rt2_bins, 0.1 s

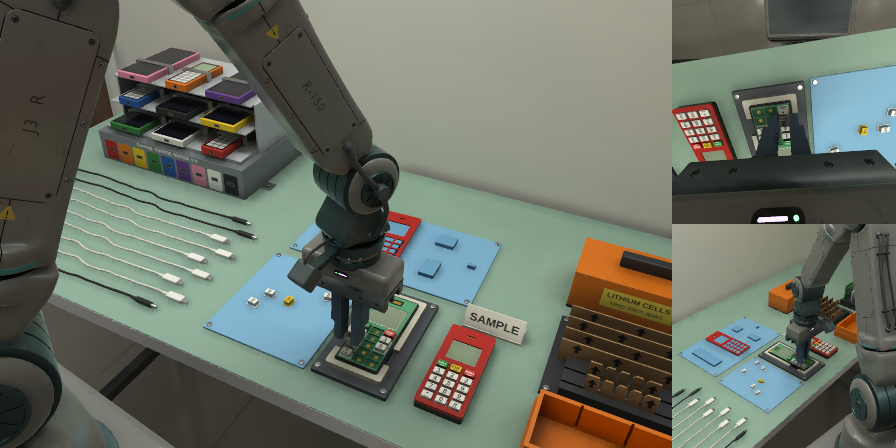R 406 -135 53, -1 1 -100, -7 100 1, 12. Base. Camera -50 -434 588, 67 47 -57, 58 -82 0

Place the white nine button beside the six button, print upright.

0 130 120 125 127 128 132 231 128 128 128
